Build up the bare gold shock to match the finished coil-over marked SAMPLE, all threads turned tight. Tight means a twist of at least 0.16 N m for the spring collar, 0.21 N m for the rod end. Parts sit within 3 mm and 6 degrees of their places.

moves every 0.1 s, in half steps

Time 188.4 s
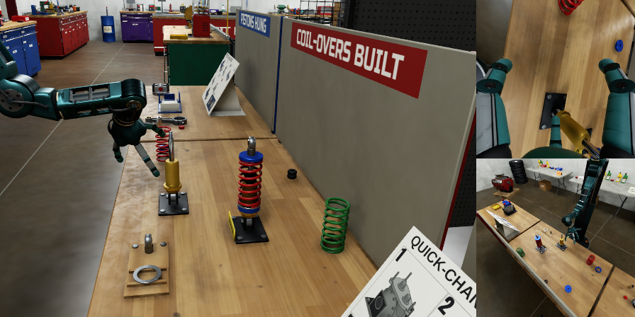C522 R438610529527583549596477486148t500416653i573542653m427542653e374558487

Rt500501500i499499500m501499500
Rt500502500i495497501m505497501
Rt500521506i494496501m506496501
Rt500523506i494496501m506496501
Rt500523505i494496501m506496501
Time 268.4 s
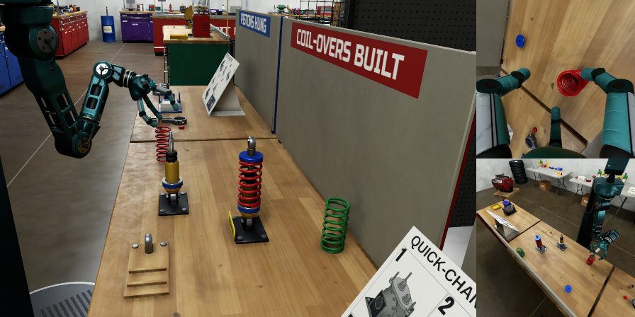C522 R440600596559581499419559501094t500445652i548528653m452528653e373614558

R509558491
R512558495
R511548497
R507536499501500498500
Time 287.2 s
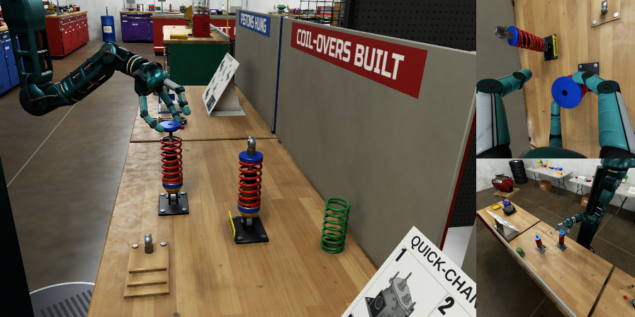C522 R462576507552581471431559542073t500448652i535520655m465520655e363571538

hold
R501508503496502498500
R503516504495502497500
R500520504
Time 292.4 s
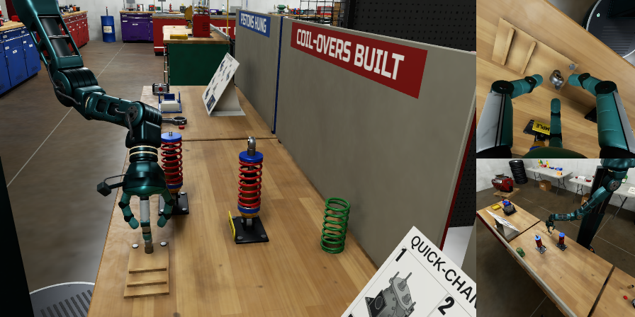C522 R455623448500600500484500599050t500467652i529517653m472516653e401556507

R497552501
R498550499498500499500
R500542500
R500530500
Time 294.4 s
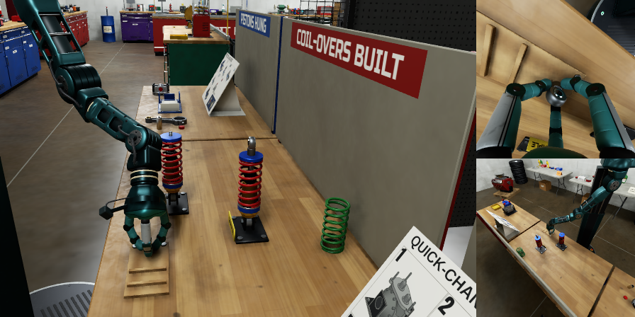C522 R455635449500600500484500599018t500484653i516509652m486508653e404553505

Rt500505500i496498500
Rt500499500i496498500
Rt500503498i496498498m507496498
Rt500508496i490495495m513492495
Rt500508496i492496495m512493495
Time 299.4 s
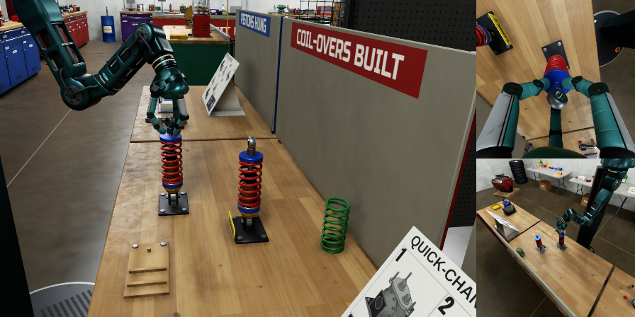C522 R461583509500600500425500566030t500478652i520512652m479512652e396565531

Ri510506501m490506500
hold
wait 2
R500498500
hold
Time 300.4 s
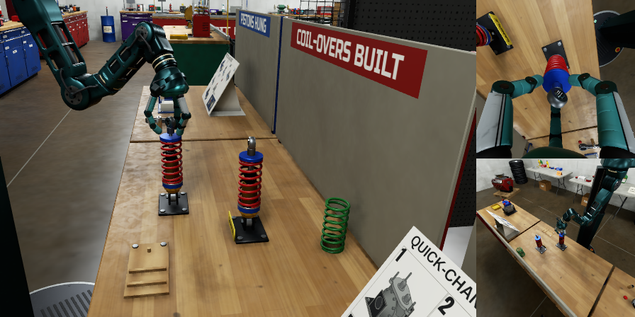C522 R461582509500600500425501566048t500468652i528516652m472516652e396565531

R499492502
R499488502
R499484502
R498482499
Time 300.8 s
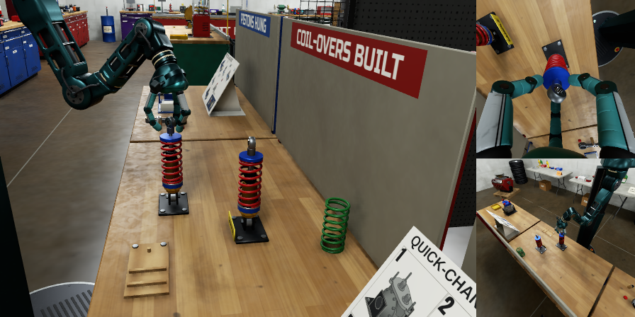C522 R461580509501600500425501566048t500468652i528516652m472516652e397564531

R481484494502500501500
R458488486
R472494473
R511496463
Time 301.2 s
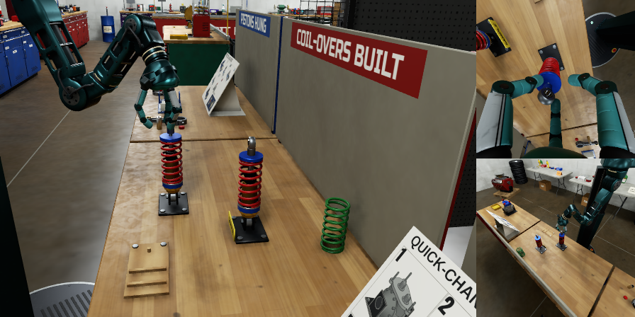C522 R455578505500600501425500566050t500468652i528516652m469518653e395565530

R547500476
R566500495m506496499
R559502521m511493498
R536500547m510494498
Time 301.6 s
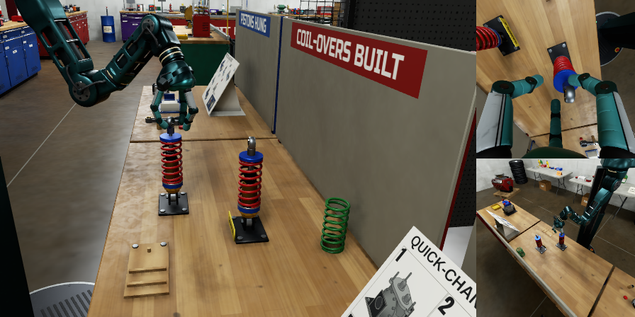C522 R467578506499600501425499566049t500468652i528516652m472516652e402561529

R498500558m502499500
R465498560
R447498542i490494498
R441498511i491495498
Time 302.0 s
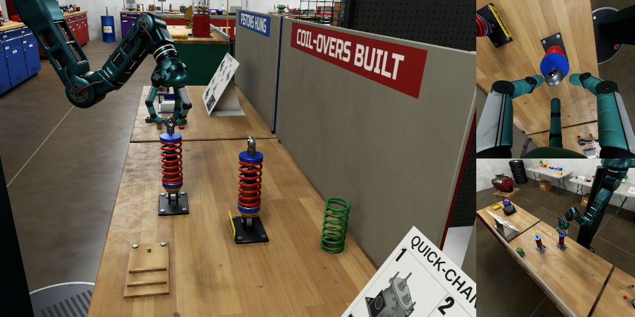C522 R459577515501600500424501565049t500466653i529517653m473516652e399564533

R454502472499500502500i497498499
R466504442i501500500
R488504434t500510498
R519500444t500508499
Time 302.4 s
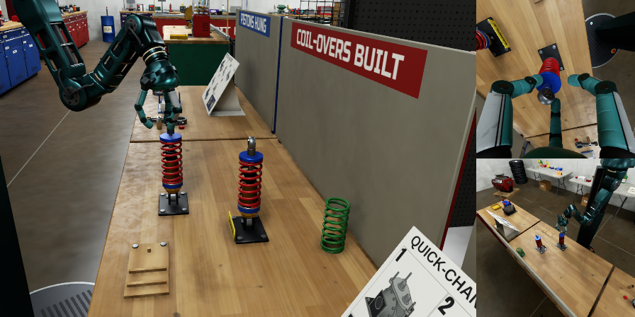C522 R455578505499600500424499565050t500468652i528516652m470517653e395565530

R548498474t500501500
R569498499
R563502523m511493497
R538502544t500499500m510494497
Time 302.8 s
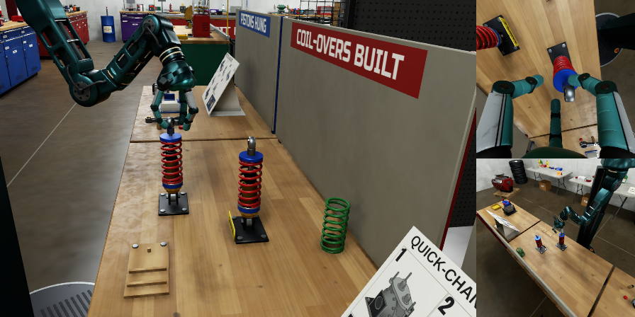C522 R467578507499600500424499565049t500468652i529517652m472516652e402561529

R497500555m502499499
R463496559
R445498545i491495498m498501501
R443498512i491495498
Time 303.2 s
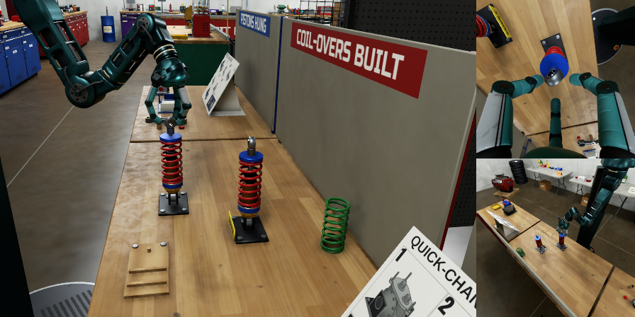C522 R459577515501600499424501565050t500466653i529517652m473516652e399564533

R454502472i497498499
R465506440i500500501
R487504433t500510498i501501500
R518500446t500508499
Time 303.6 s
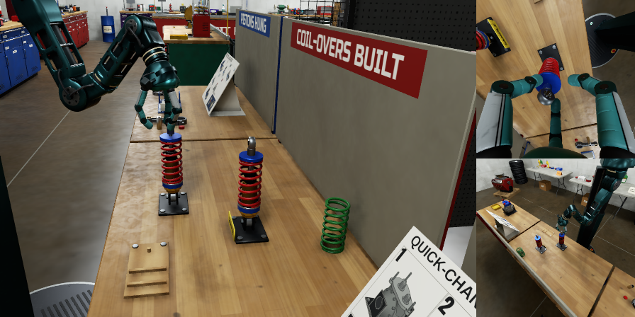C522 R455578505499600500424499565050t500468652i528516652m469518653e395565530

R547498476t500501500
R569498499
R564500521m511493497
R538502544t500499500m510494497
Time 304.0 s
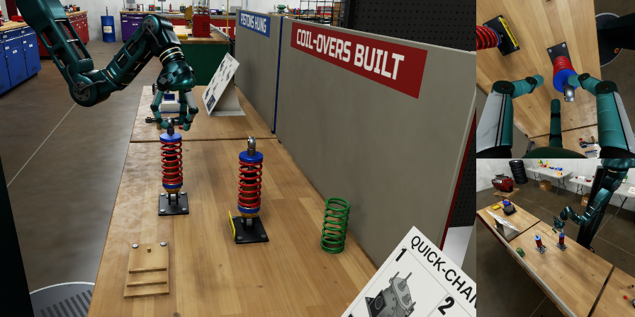C522 R467578507499600500424499565048t500468652i528516652m472516652e402561529

R497500555m502499499
R465498560i497498500m499500501
R445498545i491495499
R442500514i491495499
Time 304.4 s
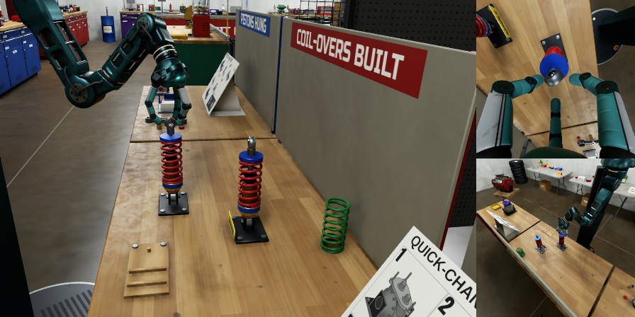C522 R459577515501600499424501565050t500465653i529517653m472516652e399564533

R455502473i497498499
R465506440i500500499
R487506431t500510498i501501500
R517500443t500508499
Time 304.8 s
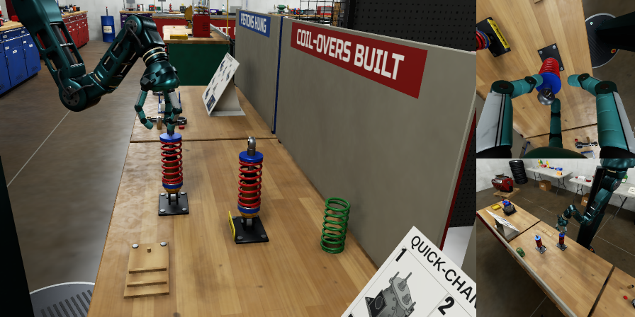C522 R456578505499600501424499565050t500468652i528516652m469518653e395565530

R547498476t500501500
R569498499m507496498
R560500503m512493497
Rt500499500m510494497
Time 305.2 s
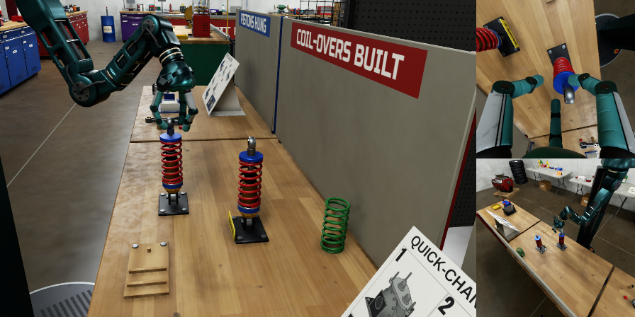C522 R466578504499600500424499565048t500468652i528516652m472516652e402561528

R502500496m502499499
Rm499501500
Rm498501501
hold
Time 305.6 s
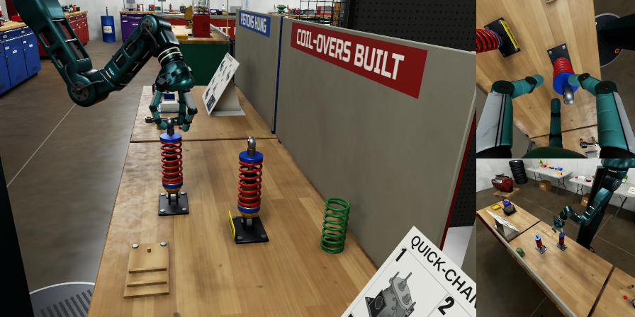C522 R465578504500600500424500566048t500468652i528516652m472516652e402561528

R506502501
R506502501
hold
hold
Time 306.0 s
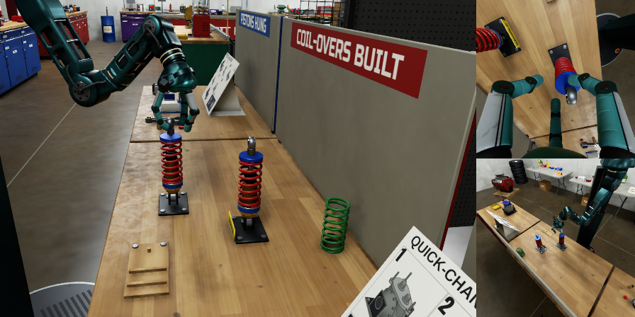C522 R466578504500600500424500566048t500468652i528516652m472516652e403561529

hold
hold
R506502526
R508502552
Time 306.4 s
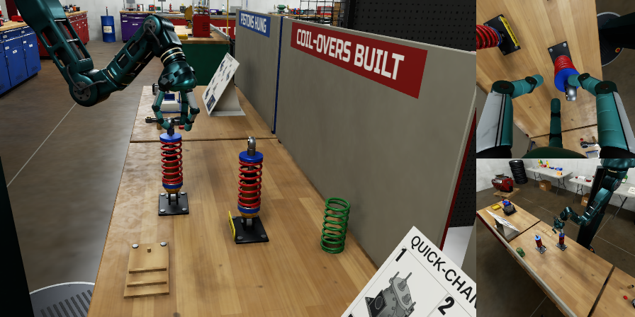C522 R467578507500600499424500565050t500468652i530518653m472516652e403561529

R488500559
R464500558
R448500533i488493498
R444500499i492495498
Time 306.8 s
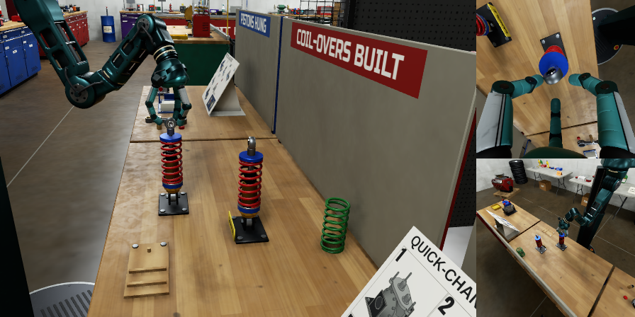C522 R459578516500600499424501565049t500466653i528516653m472516652e398564534

R456502460i498499499
R471504436i501501500
R497504435t500509498
R530498450
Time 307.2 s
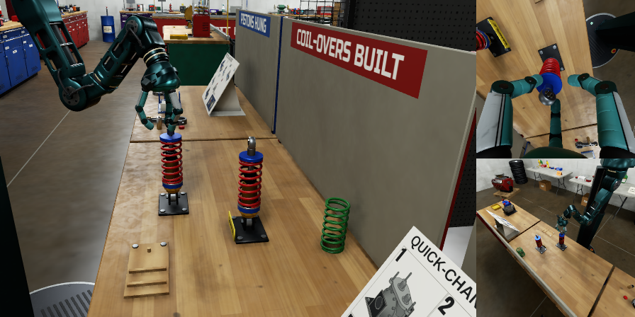C522 R456579505499600501424499565051t500468652i528516652m468519653e395565530

R555498482t500501500
R567500507
R553502532m511494497
R526500548t500499500m505497499
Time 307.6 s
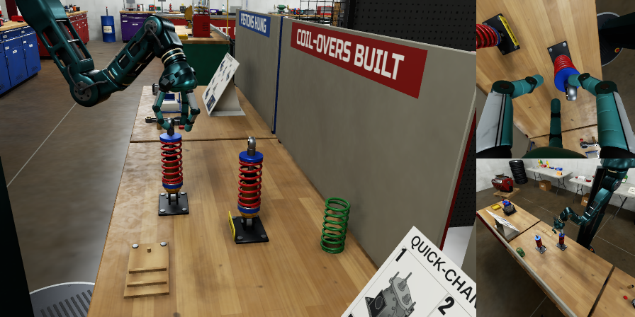C522 R467579507499600499424500565050t500468652i531518653m472516652e402562529

R487498557m501499500
R458498559m499501501
R445498538i489493497
R444500501i492496498
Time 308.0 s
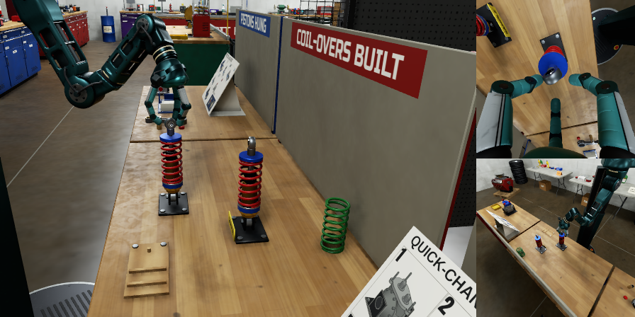C522 R459578516501600499424501565050t500465653i528516652m472516653e398564534

R459502462i498499500
R472504434t500505500
R495504434t500509499i502501501
R527500451t500506499
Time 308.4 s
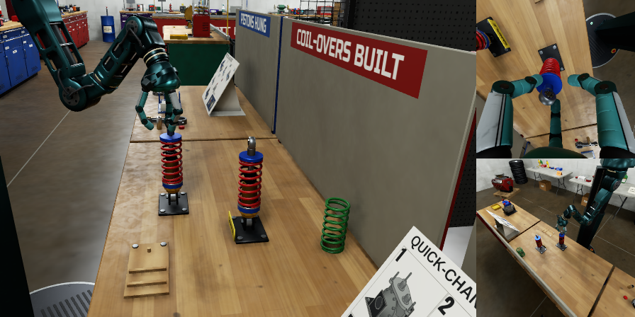C522 R456579505499600501424499565052t500468653i528516652m467519654e395565530

R555498482t500501499m501499499
R567500507t500499500m509495498
R556500531m511493497
R526500548m505497499
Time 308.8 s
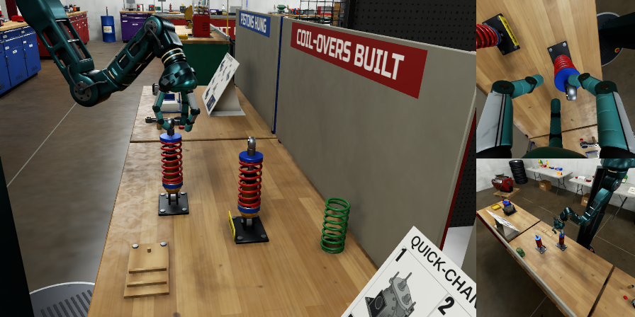C522 R467579507499600499424500565051t500468652i531518653m472516652e402562529

R487498557m501500500
R458498559i493496498
R445498538i488493497
R443500503
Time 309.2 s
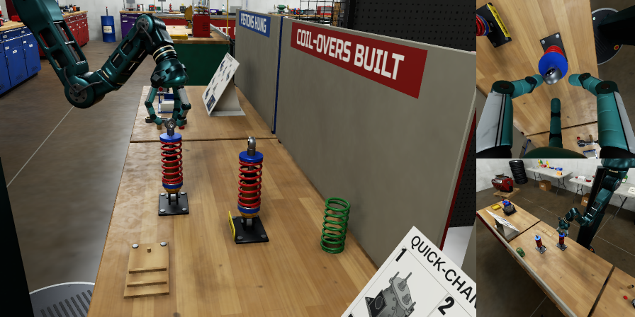C522 R459578516501600499424501565049t500465653i528516652m473516652e398564534

R459504462i498499500
R473506433t500505499i501501501
R496504432t500509498
R527498451t500506499
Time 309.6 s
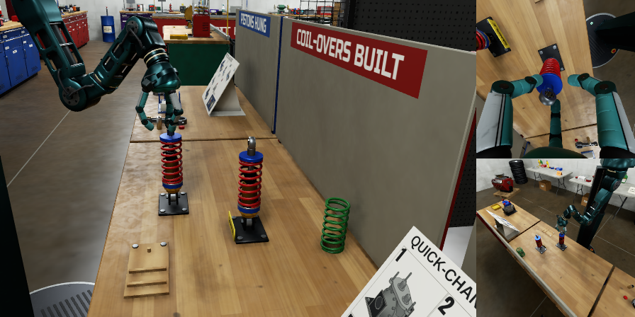C522 R456579505499600501424499565052t500468652i528516653m466519654e395565530

R553498483t500501500
R567500507m509495498
R556502531m511493497
R526500548t500499500
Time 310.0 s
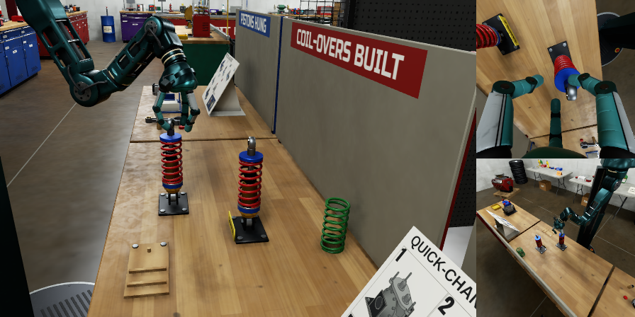C522 R467579507499600499424500565050t500468652i531518653m473516652e402562529

R485498556m501499500
R458498559m499501501
R445498538i489494497
R443500503
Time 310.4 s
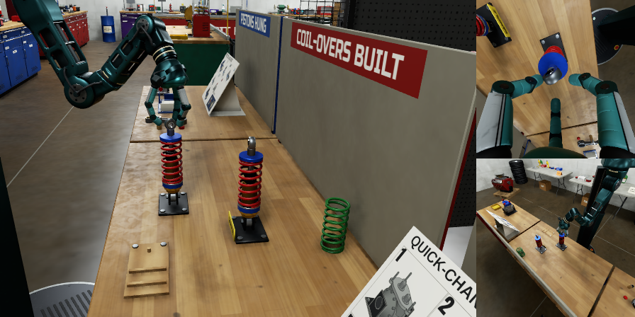C522 R459578516501600499424501565050t500465653i528516652m472516653e398564534

R459502462i498499499
R472504434i501500500
R496504432t500509499
R527500451t500506499
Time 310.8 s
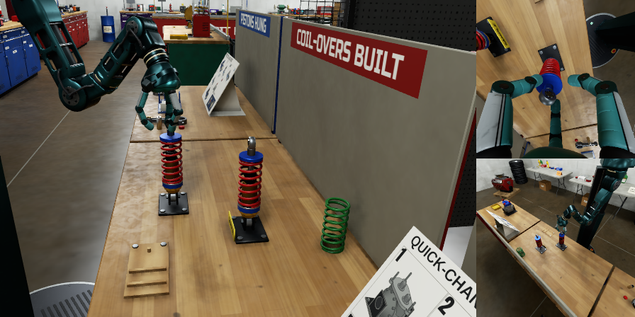C522 R456579505499600501424499565052t500468653i528516652m466519654e395565530

R553498483t500501500
R567500507m509495498
R556502531m512493497
R528502549t500499500m506497498
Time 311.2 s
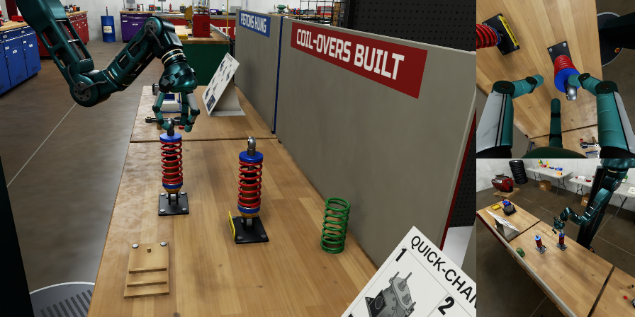C522 R467579507499600499424500565050t500468653i531518653m473516652e402562529

R487498557m501500500
R462498561i493496499
R470500547i488493498m498501501
hold
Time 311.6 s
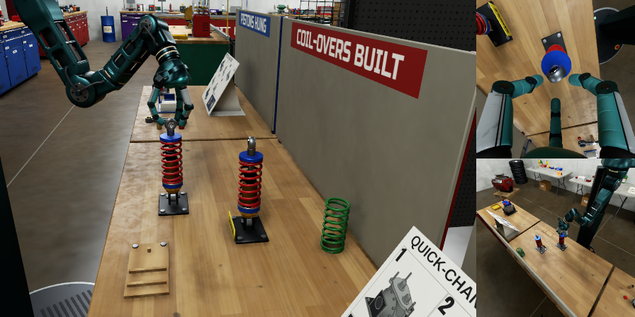C522 R462579517500600499424501565048t500467652i528516652m472516652e399564534

R502502501502500501500i498499500
Ri501501500
hold
hold
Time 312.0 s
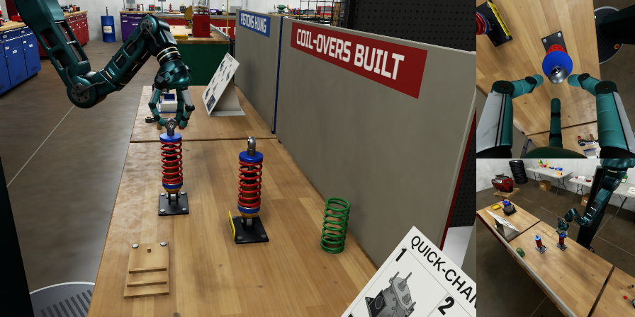C522 R462579516500600500424500565048t500467652i528516652m472516653e399564534

hold
hold
R497500501
hold
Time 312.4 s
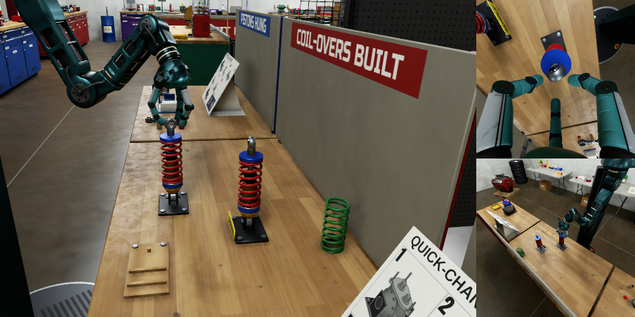C522 R462579516500600500424500565048t500467652i528516652m472516653e399564534

hold
hold
hold
R476500494
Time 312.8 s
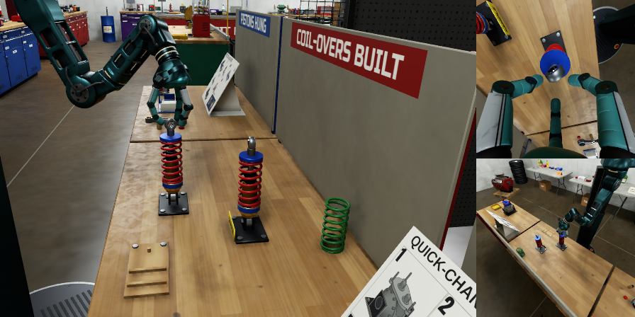C522 R461579516500600500424500565048t500467652i528516652m472516653e398564534

R453500481
R454500459
R467502441t500506499
R496502441t500511498
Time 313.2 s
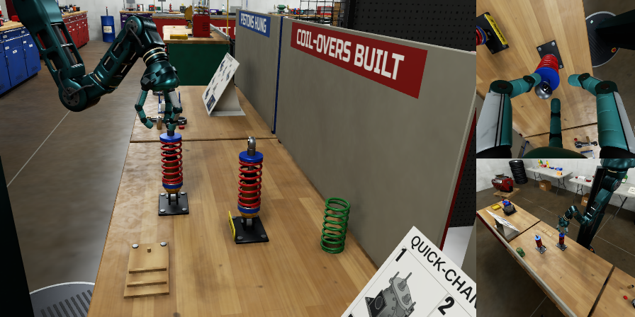C522 R454579508500600500424500565050t500466653i528516652m472516653e394566531

R530498453
R556500481t500501500
R568500505t500499500
R556504531m510494498
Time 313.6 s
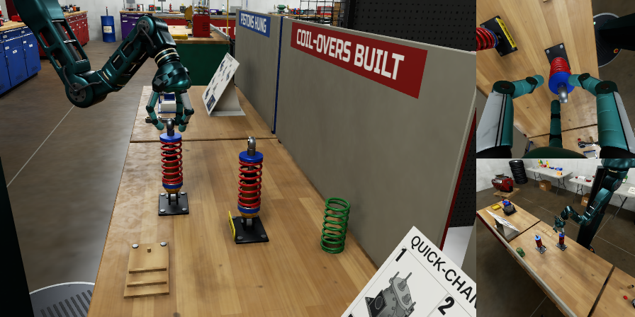C522 R465579506499600500424499565050t500468652i528516652m469518653e400562528

R527502551t500499500
R486500559m502499499
R458500559i493496499m499500500
R444500535i489494498
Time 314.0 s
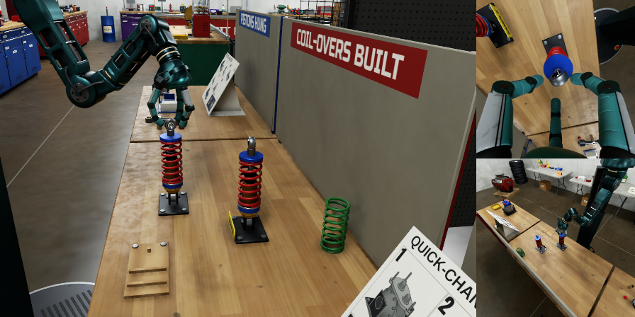C522 R461579515500600500424500565049t500468652i530517652m473516652e399563533

R444502499i494497499
R459502459i499499500
R470506433
R493504434t500510498
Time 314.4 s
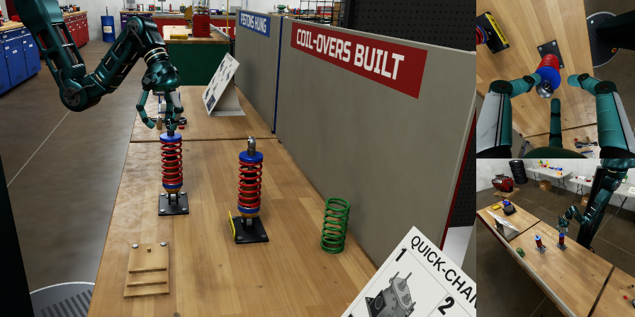C522 R455579508500600500424500565049t500466653i527516652m472516652e394566531

R526500453t500507499
R554498484t500501500
R569500508
R558502532m510494498
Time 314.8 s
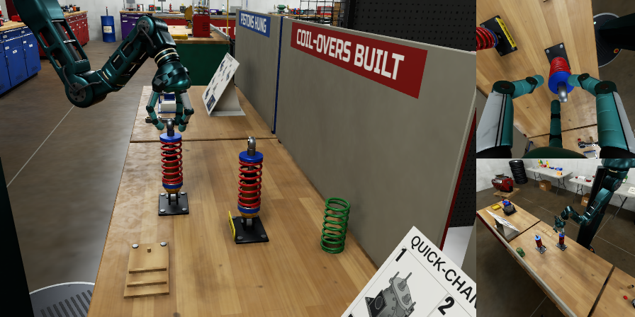C522 R465579506499600500424499565049t500468652i528516652m470517653e400562529

R528502549t500499500m505497499
R487500557m501499500
R458500559
R444502535i489493498
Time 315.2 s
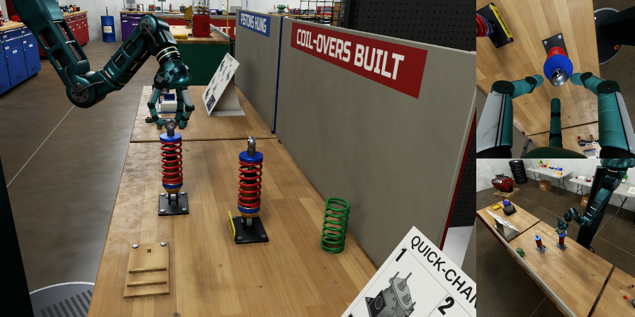C522 R461579515500600500424500565050t500468652i530517653m472516652e399563533

R445502500i494497499
R459502459i499499500
R469506433
R492504432t500510498
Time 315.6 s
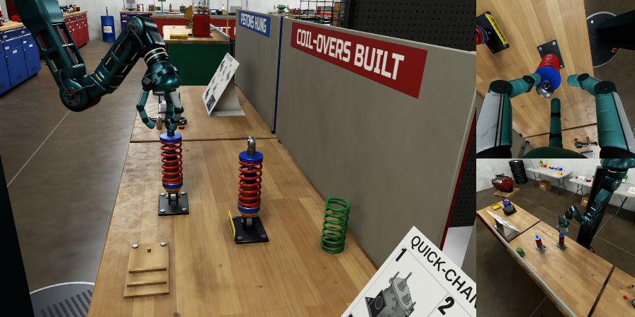C522 R455579508500600500424500565049t500465653i527516652m472516652e393566531

R526500453t500507499i501501500
R554498484t500501500
R570500509
R559502530m510494498
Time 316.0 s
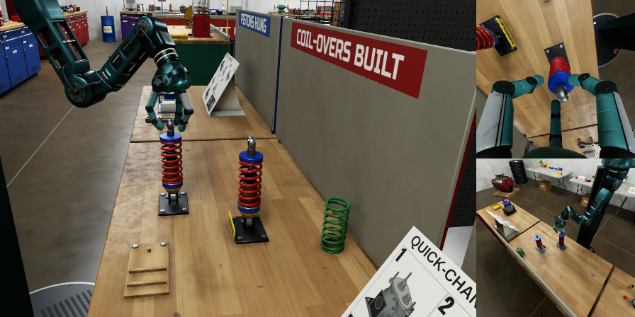C522 R464579506499600500424499565049t500468652i528516652m470517653e400562529

R529502548t500499500m504497499
R486498554m501499500
R458496552i495497499
R442498527i495497499
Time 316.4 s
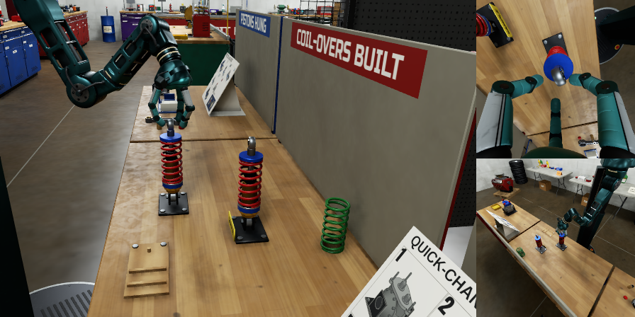C522 R461579516500600500424500565049t500468652i529517652m472516653e399563533

R444502494i498499500
R460502460
R479502438
R497500427
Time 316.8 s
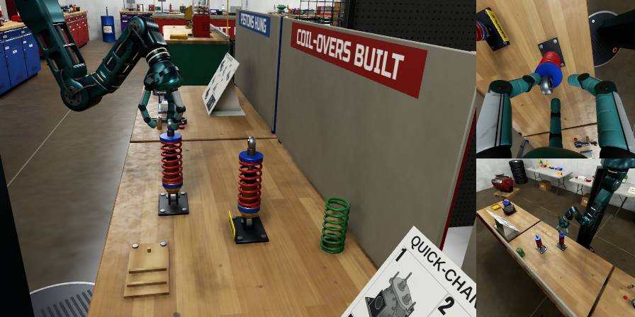C522 R456579509500600500423500564050t500465653i528516652m472516653e394566532

R518498439t500506499
R546496475t500502500
R563498505m507496498
R559502535t500499500m511493497
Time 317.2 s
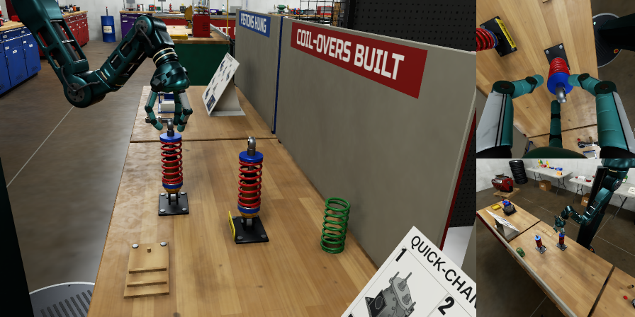C522 R464579506500600500424499565050t500468652i528516652m469518653e400562528

R533504552
R492500557m501499500
R464498549
R462498511
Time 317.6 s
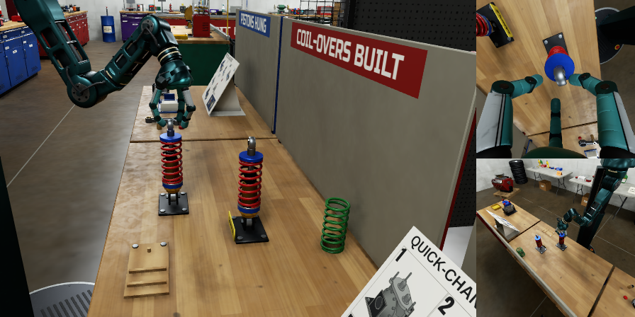C522 R462579515500600500424500565049t500467652i529517653m472516652e399563533

R478500474
R493502462
R500502475
hold
